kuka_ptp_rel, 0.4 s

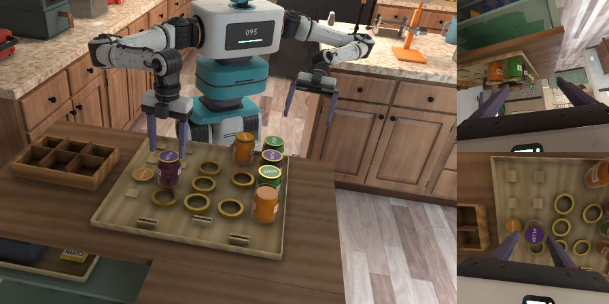R joints 88 70 -77 91 90 -102 66, 454 -442 1021, 0 0 -100, 72 70 0, 76. L joints 73 56 -82 133 38 -41 48, 477 36 1049, 60 -64 -47, 73 68 0, 128. Torso joints 393. Base. Camera 1337 -789 1636, -71 44 -54, 48 87 8

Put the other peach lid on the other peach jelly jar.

R: PTP_REL {A1 -0.30, A2 8.15, A3 2.19, A4 2.59, A5 0.83, A6 -1.60, A7 20.19}
L: PTP_REL {A1 0.01, A2 0.00, A3 -0.01, A4 -0.05, A5 0.04, A6 0.04, A7 -0.03}
